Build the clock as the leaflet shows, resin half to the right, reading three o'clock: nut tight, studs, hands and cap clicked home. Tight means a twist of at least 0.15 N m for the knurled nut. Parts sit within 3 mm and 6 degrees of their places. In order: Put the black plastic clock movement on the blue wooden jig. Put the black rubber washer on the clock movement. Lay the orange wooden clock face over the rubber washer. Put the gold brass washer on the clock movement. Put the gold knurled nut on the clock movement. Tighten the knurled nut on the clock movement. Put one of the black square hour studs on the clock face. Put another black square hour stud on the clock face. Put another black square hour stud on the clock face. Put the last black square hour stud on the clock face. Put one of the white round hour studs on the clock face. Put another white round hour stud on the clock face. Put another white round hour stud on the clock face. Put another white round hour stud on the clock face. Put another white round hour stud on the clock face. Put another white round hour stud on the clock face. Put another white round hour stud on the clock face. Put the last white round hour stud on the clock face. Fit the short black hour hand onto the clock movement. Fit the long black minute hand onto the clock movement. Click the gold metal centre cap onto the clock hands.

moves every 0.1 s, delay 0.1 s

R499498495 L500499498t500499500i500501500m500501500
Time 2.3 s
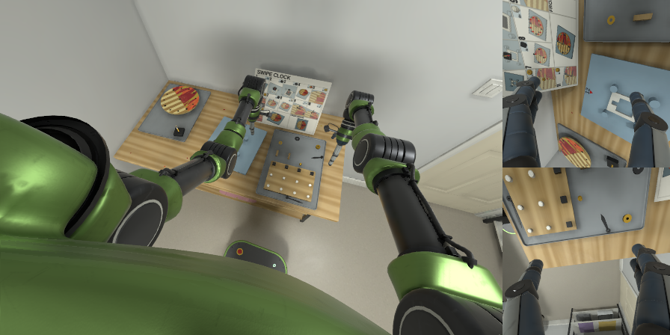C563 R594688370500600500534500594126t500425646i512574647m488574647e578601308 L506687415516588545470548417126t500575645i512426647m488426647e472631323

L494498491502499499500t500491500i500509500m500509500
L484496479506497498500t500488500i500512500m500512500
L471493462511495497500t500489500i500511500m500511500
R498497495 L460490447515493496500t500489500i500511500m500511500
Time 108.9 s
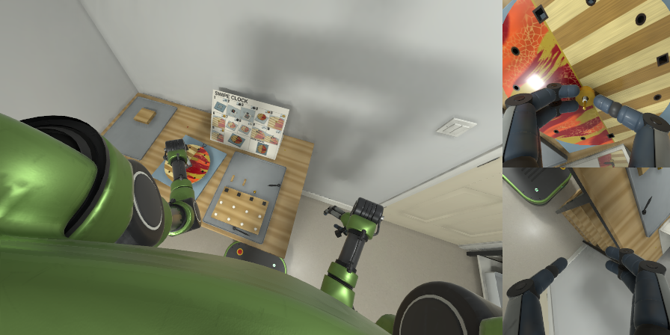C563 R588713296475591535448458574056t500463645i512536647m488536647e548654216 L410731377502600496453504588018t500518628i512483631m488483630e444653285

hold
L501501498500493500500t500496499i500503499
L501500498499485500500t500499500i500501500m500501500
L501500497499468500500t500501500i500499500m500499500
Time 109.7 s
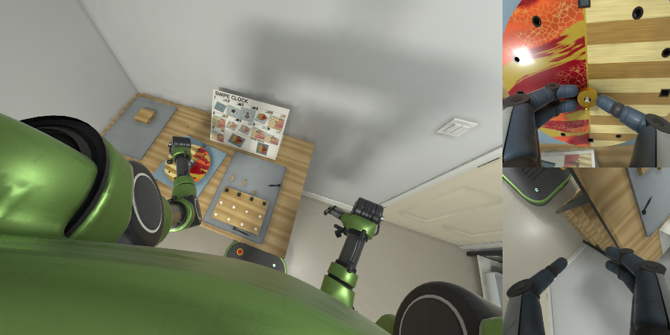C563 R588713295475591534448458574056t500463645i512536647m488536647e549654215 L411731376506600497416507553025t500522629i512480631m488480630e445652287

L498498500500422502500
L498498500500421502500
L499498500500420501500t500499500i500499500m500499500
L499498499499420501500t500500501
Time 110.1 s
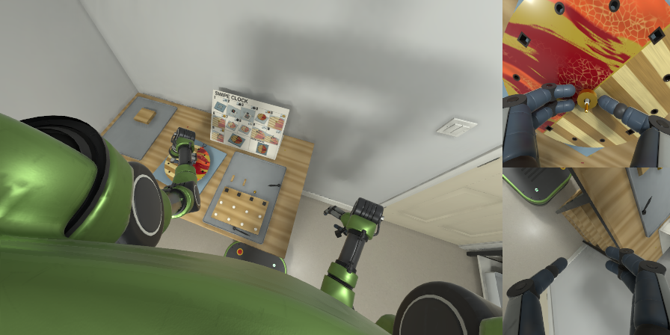C563 R588713295475591535448458574056t500463645i512536647m488536647e548654215 L411732376506600502404506474030t500524628i512478631m488478630e443648298

L500498499499421500500
L500498499499421500500
L500498498499421500500
L500498498499421499500
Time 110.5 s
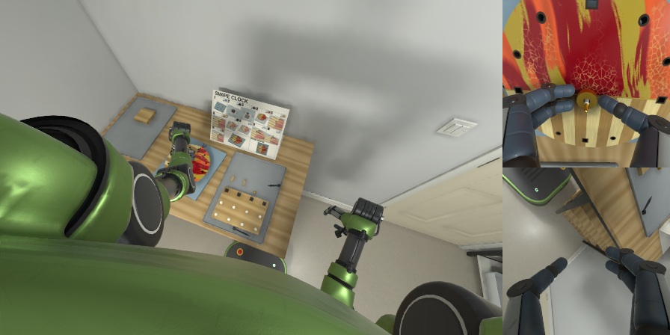C563 R588713295475591534448458574056t500463645i512536647m488536647e548654215 L411732376502600506455506411030t500524629i512477631m488477631e439642310

L500497498499421499500
L500498498499421498500
L501498498499421498500
L501498498500421498500
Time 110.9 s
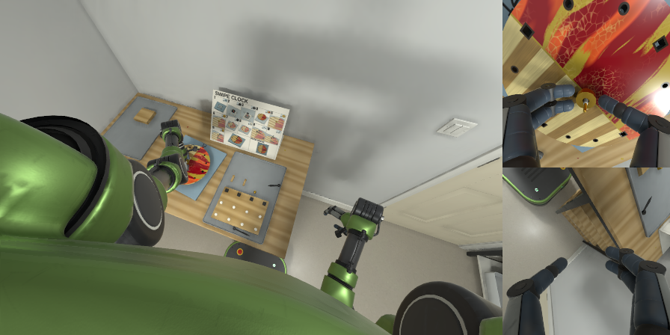C563 R588713295475591535448458574056t500463645i512536647m488536647e548654215 L411732376497600506536506407030t500524629i512477631m488477631e433637316

L501498499500421499500
L501498499500420499500
L501498499500420499500
L501499499501420499500
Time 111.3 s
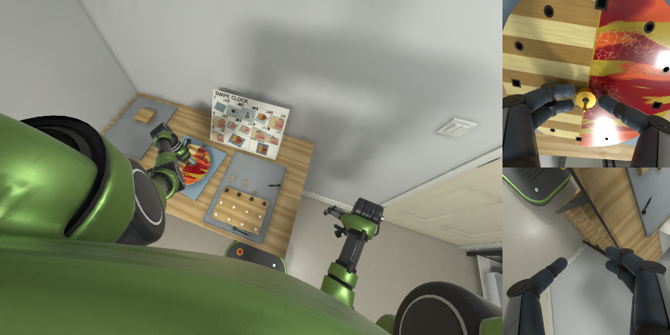C563 R588713295475591534448458574056t500463645i512536647m488536647e549654215 L411731376494600501594506465030t500524629i512477631m488477631e431640310

L501499499501421499500
L502499499502421499500
L501498499502421500500
L501498499502420500500
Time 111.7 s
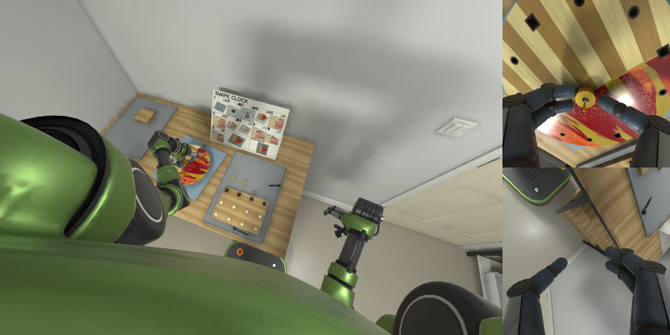C563 R588713295475591534448458574056t500463645i512536647m488536647e549654215 L411732376495600496588506546030t500524629i512477631m488477631e434647298

L500498499502420500500
L500498500502424500500
L500498501502429501500
L500498502502439501500
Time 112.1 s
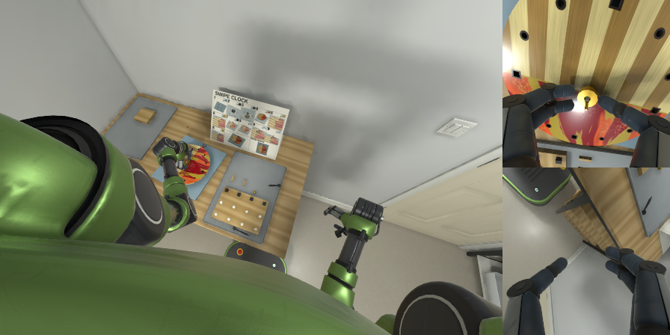C563 R588713296475591534448458574056t500463645i512536647m488536647e548654215 L411732376500600493525507597030t500524629i512477631m488477631e440651288

L501498502503458502500
hold
L501499500502490501500
hold
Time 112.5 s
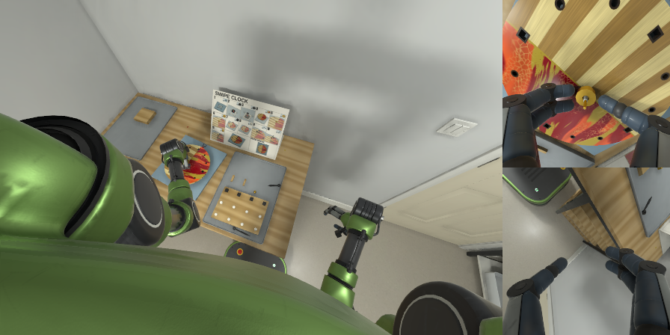C563 R588713296475591534448458574056t500463645i512536647m488536647e548654215 L411731377501600495481505598030t500524629i512477631m488477631e444653284

hold
L500499499500500500500
L500499499500502500500t500495500i500505500m500505500
L499499499500508500500
L499500499500518500500i500505500m500505500
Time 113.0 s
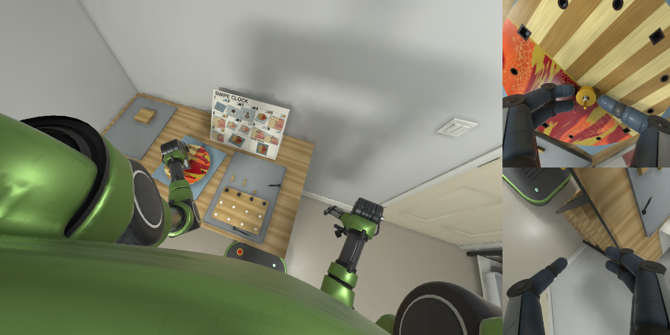C563 R588713296475591535448458574056t500463645i512536647m488536647e548654215 L411731377501600495479505598029t500524629i512477631m488477631e444653284

L499500498500535500500t500495500i500505500m500505500
L500500498500550500500t500495500i500505500m500505500
L500499499500562500500t500501500i500505500m500505500
L500500499500571500500t500499499i500501499m500500499
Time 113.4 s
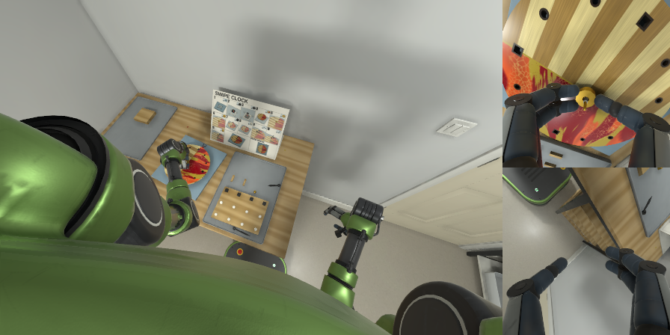C563 R588713295475591534448458574056t500463645i512536647m488536647e548654215 L411731376499600494508506600019t500519630i512483631m488484631e442652285

L501500499501576499500t500496498i500501499m500501499
L501499500501579499500t500493496i500502498m500501498
L501499500501579498500t500493497m500502499
L500499499500579499500i500504498m500503499
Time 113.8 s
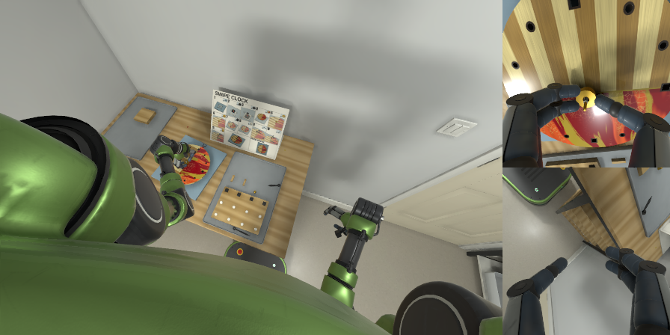C563 R588713295475591535448458574056t500463645i512536647m488536647e548654215 L410732376495600496575507566018t500519629i512484631m488484630e437650293

L500498499500579499500
L500498499499579499500
L501498499499579499500
L501498499498580499500
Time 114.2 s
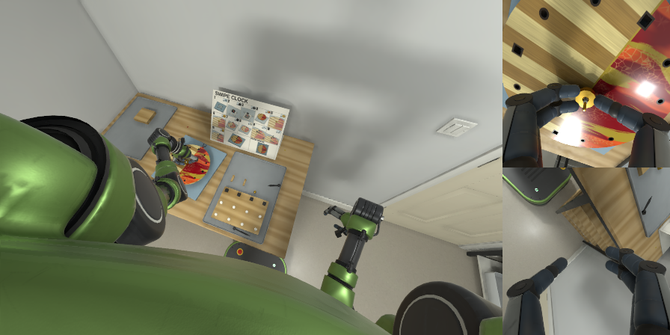C563 R588713295475591535448458574056t500463645i512536647m488536647e548654215 L410732376493600502599507489017t500518629i512484630m488484630e432644305

L501498499498580499500
L500498498498580500500
L500499498499579500500
L500499498499579501500
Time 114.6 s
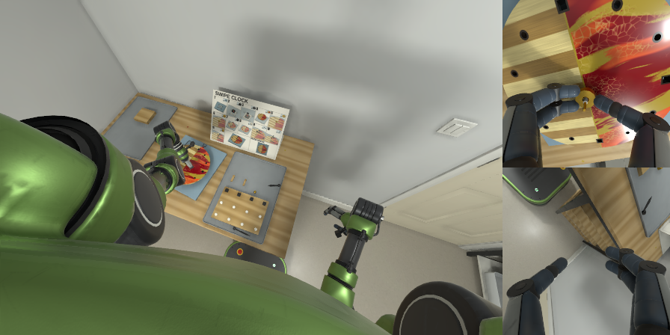C563 R588713295475591534448458574056t500463645i512536647m488536647e549654215 L411732376497600505558506419017t500518629i512483630m488484630e431637315

L500499498499580501500
L500499498499580502500
L500499499499580502500
L500499499500580502500
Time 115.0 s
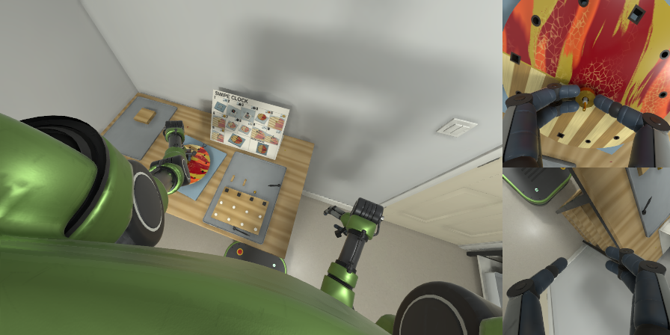C563 R588713295475591534448458574056t500463645i512536647m488536647e548654215 L411732376503600506478507403017t500518629i512483631m488484630e436639315

L500499499500580502500
L500499499500580502500
L500499499500580502500
L500499499501580502500
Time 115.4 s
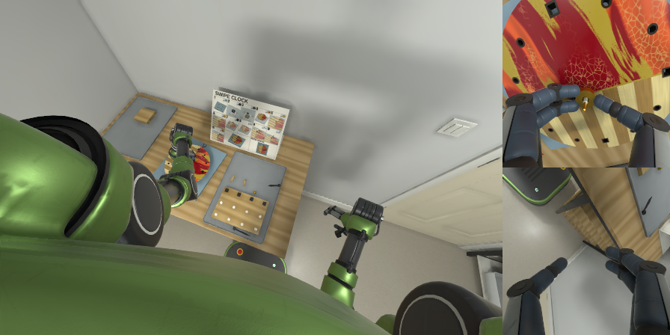C563 R588713295475591534448458574056t500463645i512536647m488536647e549654215 L411732376507600503413507451017t500518629i512484630m488484630e442645304

L500499498502580502500
L500499498502580502500
L500499498502576502500
L500499498502572502500
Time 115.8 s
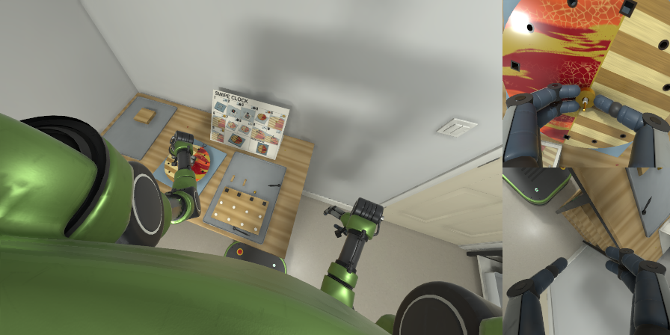C563 R588713295475591534448458574056t500463645i512536647m488536647e549654215 L411732376507600497406508532017t500518629i512484630m488484630e444651292

L500499499503560502500
L499499499503541502500
hold
hold
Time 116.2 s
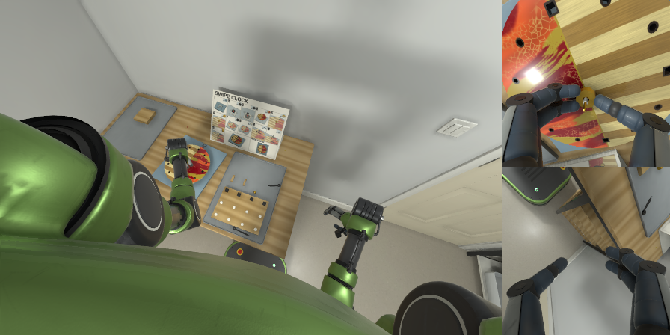C563 R588713295475591534448458574056t500463645i512536647m488536647e549654215 L411732376503600494446507584017t500519629i512484630m488484630e445652285

L500499500
hold
hold
L500499499501493500500t500497499i500503499m500502499
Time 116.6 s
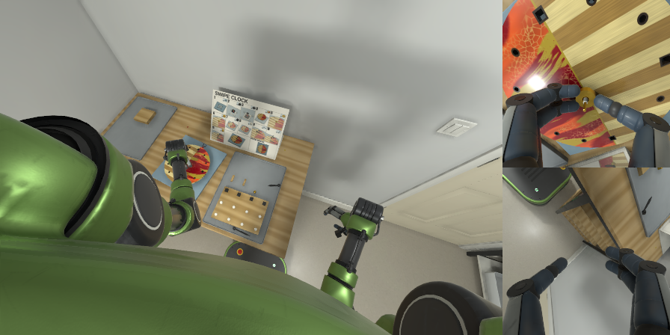C563 R588713295475591535448458574056t500463645i512536647m488536647e548654215 L410732376502600495453506588017t500518629i512484630m488484630e444653285

L500498499501485500500t500499500i500501500m500501500
L500499499500468500500t500501500i500499500m500499500
L500499499500454500500t500503500i500497500m500497500
L500499499500440500500t500504500i500496500m500496500
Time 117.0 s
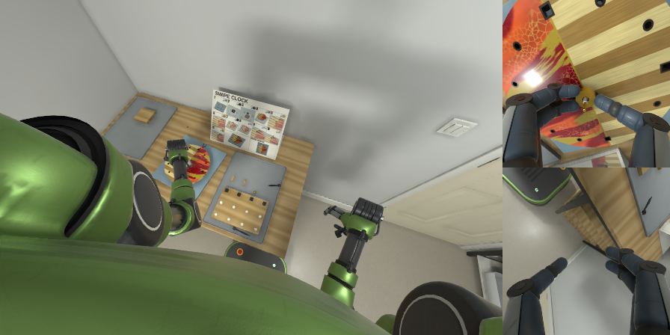C563 R588713295475591534448458574056t500463645i512536647m488536647e549654215 L411732376503600496442505581019t500519629i512484631m488484631e445653285

L500499499501431500500t500505500i500493500m500494500
L499498500501425501500t500504500i500495500m500495500
L499498500500422501500t500504500
L499498500500421502500t500501500
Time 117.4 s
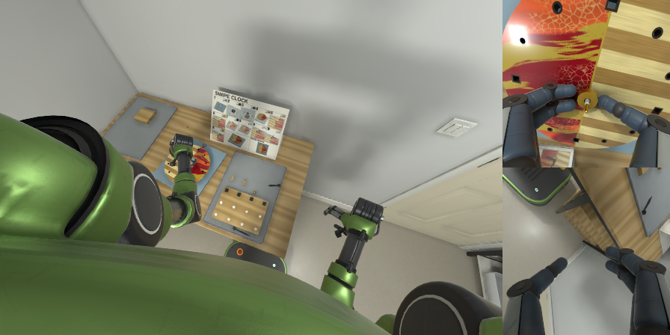C563 R588713295475591535448458574056t500463645i512536647m488536647e548654215 L411732376507600498404507528029t500525630i512478631m488478631e444651291

L499498499499420501500t500499500
L499498499499420501500
L499498499499420500500
L500498498499421500500
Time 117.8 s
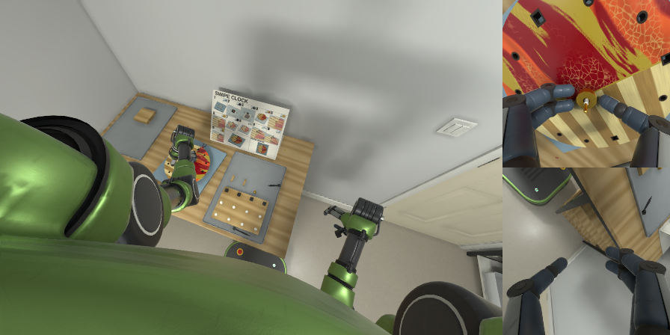C563 R588713295475591534448458574056t500463645i512536647m488536647e548654215 L411732376505600504415506447031t500525630i512477631m488477631e442646304

L500498498499421499500
L501498498499421499500
L500497498499421499500
L501497498499421499500
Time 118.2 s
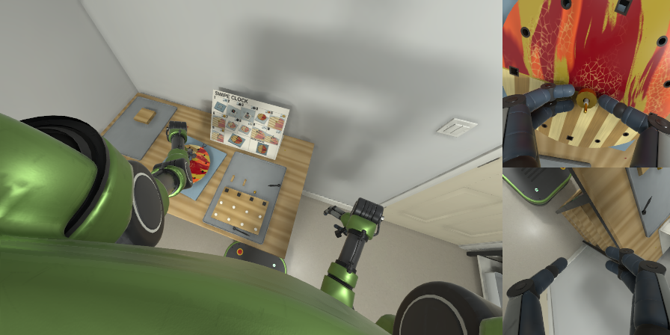C563 R588713295475591534448458574056t500463645i512536647m488536647e548654215 L411732376500600507483507402031t500525630i512477631m488477631e436639314

L501498498499421498500
L501498499500421498500
L501498499500421498500
L501498498500420499500
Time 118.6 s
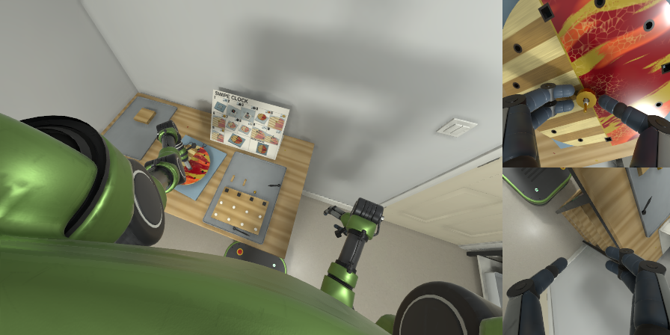C563 R588713295475591534448458574056t500463645i512536647m488536647e548654215 L411732376496600505562506422031t500525630i512477631m488477631e431637315

L501499498500420499500
L501499499501420499500
L501499499501421499500
L501498499502421499500
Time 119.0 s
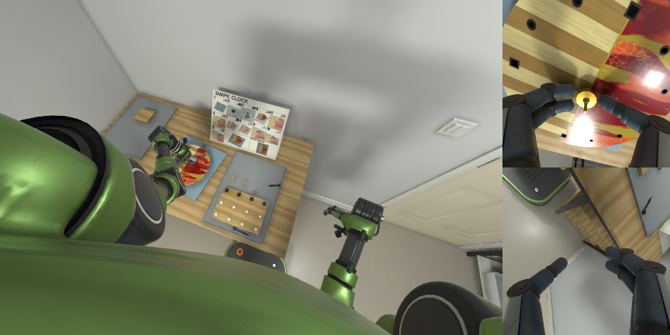C563 R588713295475591534448458574056t500463645i512536647m488536647e549654215 L410732376493600499600507494031t500525630i512477631m488477631e432643305

L501498499502421499500
L501498499502420500500
L501498499502420500500
L501499500502423501500
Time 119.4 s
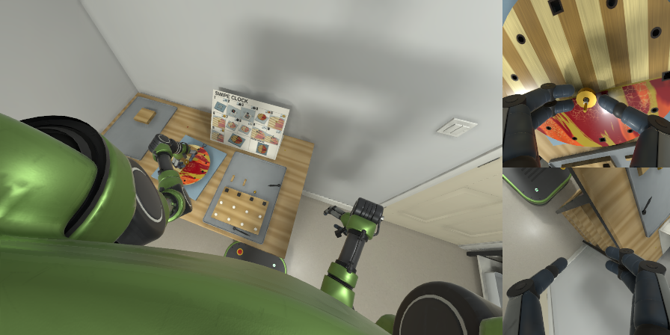C563 R588713295475591534448458574056t500463645i512536647m488536647e549654215 L410732376496600495571507570031t500525630i512477631m488477631e437649293

L501499501502428501500
L500498502502437501500
L500498502503456501500
hold
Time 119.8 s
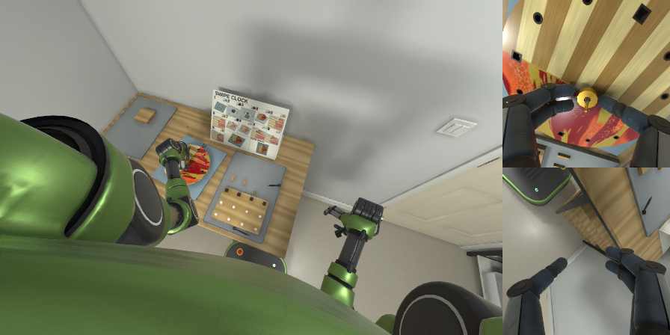C563 R588713296475591534448458574056t500463645i512536647m488536647e548654215 L411732376501600493501507600031t500525630i512477631m488477631e442652285

hold
hold
hold
hold
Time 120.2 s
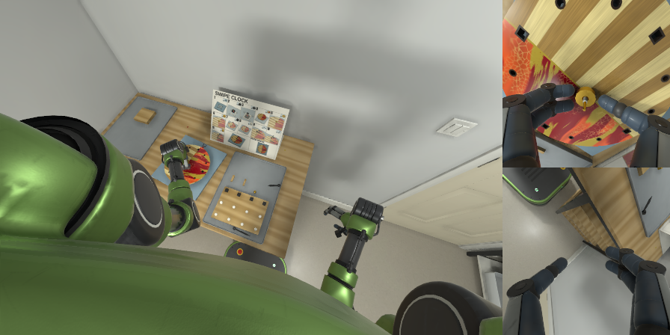C563 R588713296475591534448458574056t500463645i512536647m488536647e548654215 L411732376501600495480505598031t500525630i512477631m488477631e444653284

L500499499500506500500t500495500i500505500m500505500
L500499499500515500500
L500499498500532500500t500495500i500505500m500505500
L500499498500547500500t500495500i500505500m500505500
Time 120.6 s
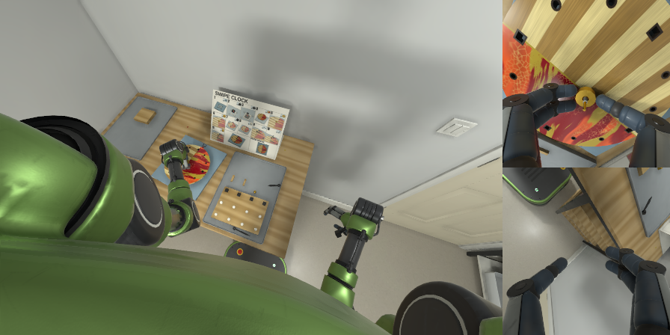C563 R588713295475591534448458574056t500463645i512536647m488536647e548654215 L411732376501600495487505599023t500521630i512480631m488480631e443653284

L500499499500560500500t500499500i500505500m500505500
L500499500500569500500i500505500m500505500
L501499500501575500500t500500499i500505500m500501500
L501499500501578499500t500496498i500501499
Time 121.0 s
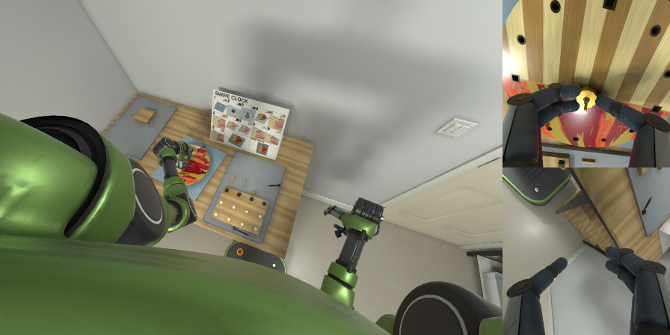C563 R588713295475591535448458574056t500463645i512536647m488536647e549654215 L410732376497600494547507588019t500521630i512485631m488485631e440651288

L501499500501579498500t500494497i500501498m500501498
L501499500500580498500t500492496i500503497m500503498
L501498499500580498500t500493497m500504498
L501498499500579499500
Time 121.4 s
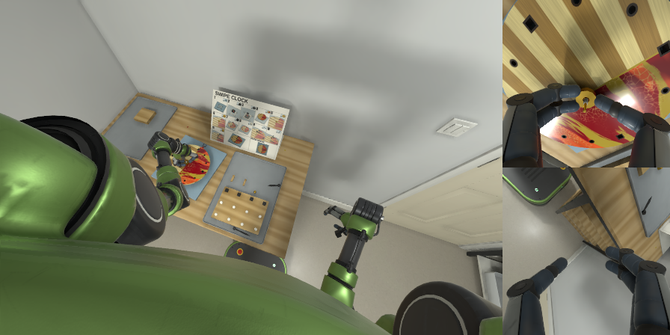C563 R588713295475591535448458574056t500463645i512536647m488536647e549654215 L410732376494600499597507524018t500519629i512484630m488484630e434647298

L501498499500579499500
L500498499499579499500
L500498499499579500500
L500498498499579500500
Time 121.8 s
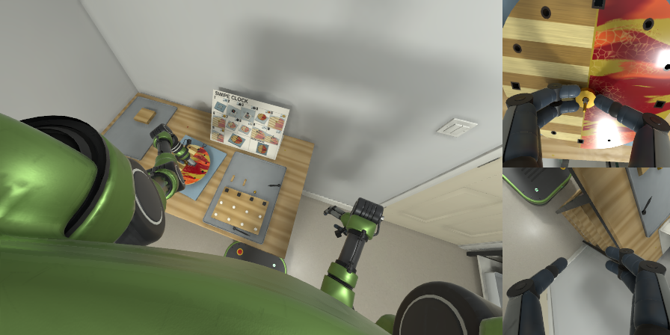C563 R588713295475591535448458574056t500463645i512536647m488536647e549654215 L410732376495600504583506444017t500519629i512484630m488484630e431640310

L501498498499579500500
L501498498499580500500
L500498499499580501500
L500498499499580501500
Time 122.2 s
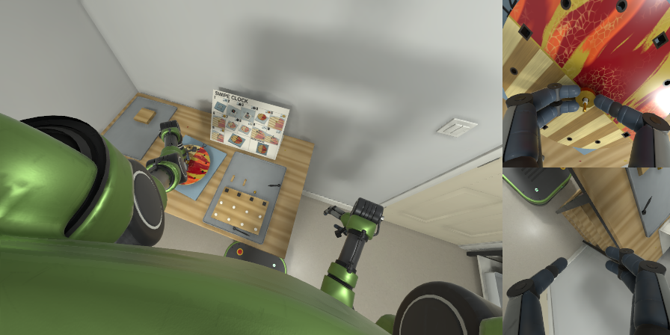C563 R588713295475591534448458574056t500463645i512536647m488536647e549654215 L411732376500600507514506401017t500518629i512484630m488484630e433637316

L500498499499580502500
L500498499500580502500
L500498499500580502500
L500498499501580502500
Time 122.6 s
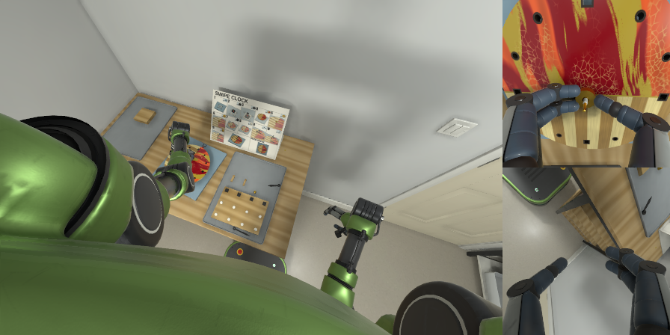C563 R588713295475591534448458574056t500463645i512536647m488536647e548654215 L411732376505600504435507424017t500518629i512484630m488484630e439641311

L500498499501580502500
L500498499501580502500
L500498499501580502500
L500498499502580502500
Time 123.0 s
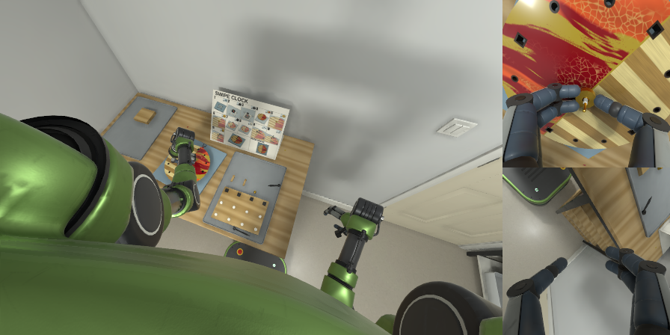C563 R588713295475591534448458574056t500463645i512536647m488536647e549654215 L411732376507600499400507497017t500518629i512484630m488484630e443648298

L500498499502577501500
L500498499503572501500
L500498499503563501500
L499498500504544501500
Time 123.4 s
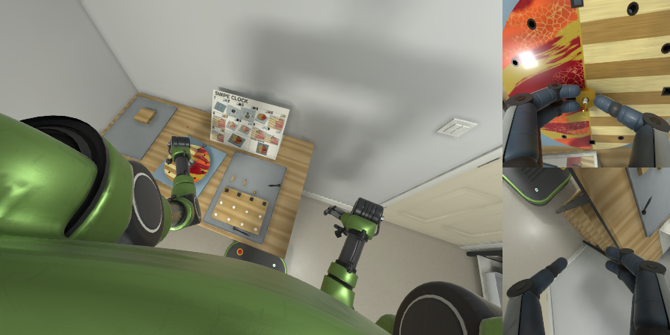C563 R588713295475591534448458574056t500463645i512536647m488536647e549654215 L411732376505600494429508570017t500519629i512484630m488484630e445652288

L499498500503525501500
Lt500495498i500505498
L500498500
hold
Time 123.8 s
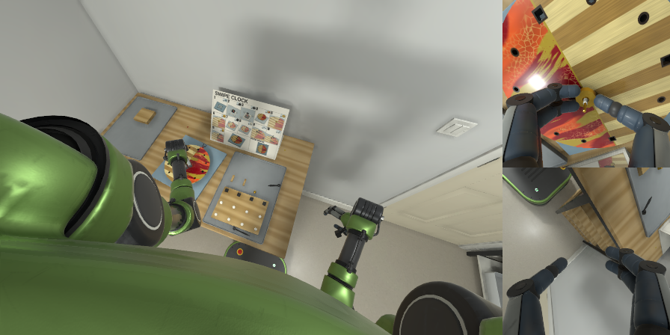C563 R588713295475591534448458574056t500463645i512536647m488536647e548654215 L410732376503600494453506588017t500519629i512484630m488484631e444653285

hold
L500498500501494500500t500496498i500503498m500503498
L500498499501485500500t500499500i500501500m500501500
L500498499500468500500t500501500i500499500m500499500
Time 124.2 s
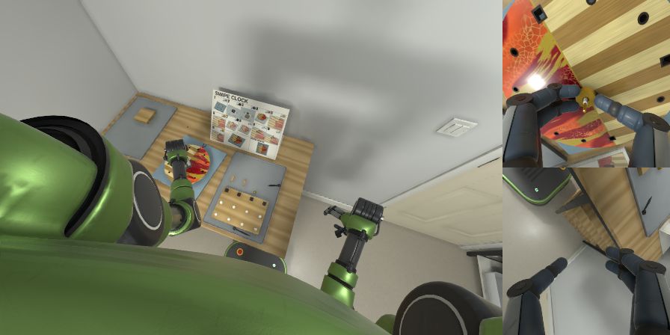C563 R588713295475591534448458574056t500463645i512536647m488536647e548654215 L410732376503600495451506587018t500519629i512484631m488484631e444653285

L500499499500453500500t500503500i500498500m500498500
L500499499500440500500t500504500i500496500m500496500
L500499499500431501500t500504500i500494500m500494500
L500499499500425501500t500504500i500494500m500494500
